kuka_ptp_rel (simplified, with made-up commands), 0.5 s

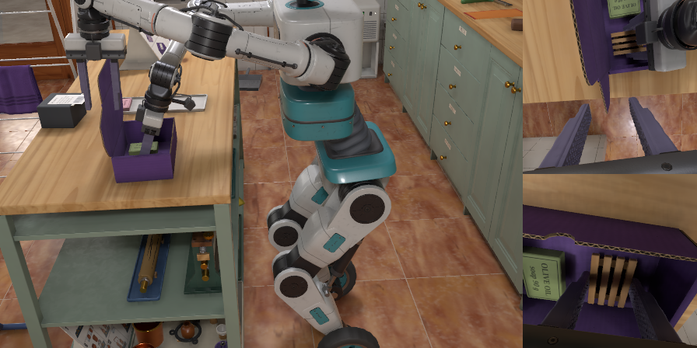R joints 97 -11 -108 67 -96 70 -100, 532 116 22, 34 1 -94, -3 100 1, 57. L joints 116 26 -102 60 -72 98 -55, 583 216 238, 7 0 -100, -100 -3 -7, 56. Torso joints 283. Base. Camera 254 1517 762, -3 -87 -50, -100 6 -4

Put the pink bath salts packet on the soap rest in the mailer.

R: PTP_REL {A1 2.27, A2 0.56, A3 1.64, A4 1.23, A5 1.39, A6 1.86, A7 -0.15}
R: GRIP(70.0)
L: PTP_REL {A1 0.02, A2 0.03, A3 0.00, A4 0.06, A5 0.00, A6 -0.01, A7 0.03}
